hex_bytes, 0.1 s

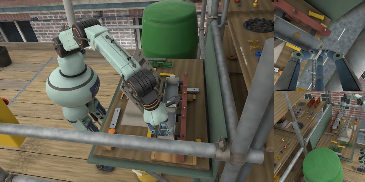R 37 654 506, 26 96 -4, -19 1 -98, 2, tips 0 -13 146, 6 5 145, -5 5 145. Base. Camera 879, -7 65 76, 99 11 0

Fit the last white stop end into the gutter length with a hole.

7E680F82F85A81D7FBF84800800800800800800800800800800800800
